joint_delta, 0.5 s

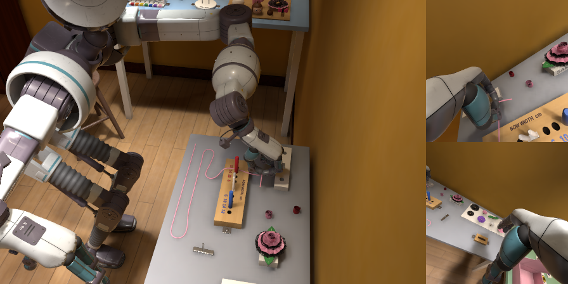R joints 9 71 85 106 83 -111 1, 398 -725 318, -1 0 -100, 99 -11 0, 119, tips 21 -14 152, 30 130 154, 6 130 155. L joints 130 11 -93 100 56 -88 92, 730 -192 63, -1 1 -100, -100 -2 1, 0, tips 24 -49 133, 28 -63 135, 9 -56 79. Torso joints 276. Camera 725 -1035 988, -13 71 -69, 98 17 0

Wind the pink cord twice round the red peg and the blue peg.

R501503502498502499501500t500500500i500500500 L497353503357498498503500t503483490i504516489m500501501 T497
